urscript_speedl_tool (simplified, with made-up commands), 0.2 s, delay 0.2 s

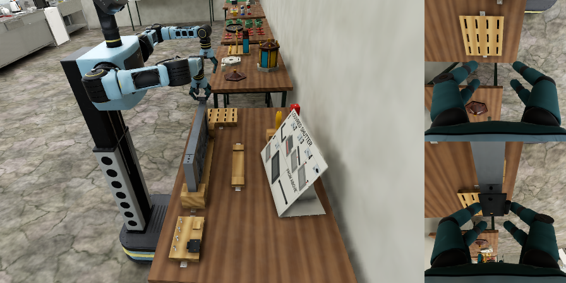R -107 614 1274, 0 94 34, -100 -4 9, 44, tips 19 -30 131, 19 30 131, -19 23 130, -19 -23 130. L -66 564 1503, 1 100 0, -100 1 8, 57, tips 18 36 131, 19 -37 131, -19 -36 131, -19 36 131. Base. Camera 892, -4 59 81, 100 8 0

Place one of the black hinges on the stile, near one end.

right: speedl(in_tool([0.015, 0.006, 0.037, 0.12, 0.04, -0.08]), a=5)
right: rq_move(188)
right: set_thumb([0.000, 0.009, -0.005])
right: set_index([0.000, -0.013, 0.000])
right: set_middle([0.000, -0.010, 0.001])
right: set_ring([0.000, 0.010, 0.001])
left: speedl(in_tool([0.000, 0.000, 0.000, 0.00, 0.00, 0.00]), a=5)
left: rq_move(125)
left: set_thumb([0.000, 0.000, 0.000])
left: set_index([0.000, 0.000, 0.000])
left: set_middle([0.000, 0.000, 0.000])
left: set_ring([0.000, 0.000, 0.000])
set_base([0.000, 0.000, 0.00])
